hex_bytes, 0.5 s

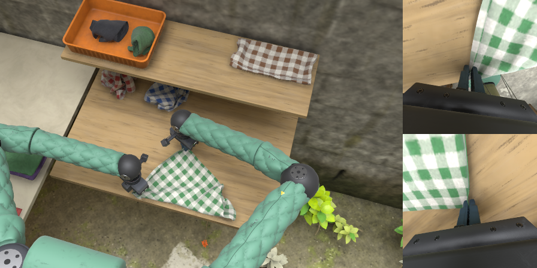R -56 1691 825, 3 100 -2, -74 3 67, 2. L -239 1692 640, 2 100 -3, 75 -4 -67, 7. Base. Camera 1705, 0 89 46, 100 -1 0

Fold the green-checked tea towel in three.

7FE79F6CD7DF7F98B0FD58248046BB81C7FC8B3FE88007FF7FD
